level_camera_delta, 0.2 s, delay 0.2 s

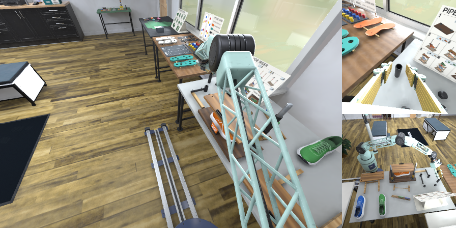R 365 601 1065, 47 71 52, 74 0 -67, 54. Base. Head 37 48. Camera 731, 0 74 67, 100 0 0

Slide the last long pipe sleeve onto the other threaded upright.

R512543512501500500500 B500500500 E500500
